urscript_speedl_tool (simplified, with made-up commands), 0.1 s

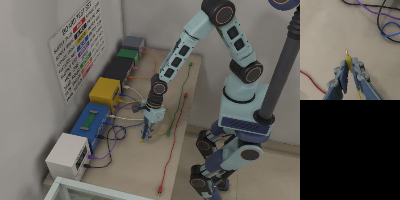R -20 996 824, -20 97 -15, -59 0 81, 11. Base. Camera 1074, 0 68 73, 100 0 0

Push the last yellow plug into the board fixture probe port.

speedl(in_tool([0.101, 0.117, -0.017, -0.25, 0.04, 0.96]), a=5)
rq_move(255)
set_base([0.000, 0.000, 0.00])
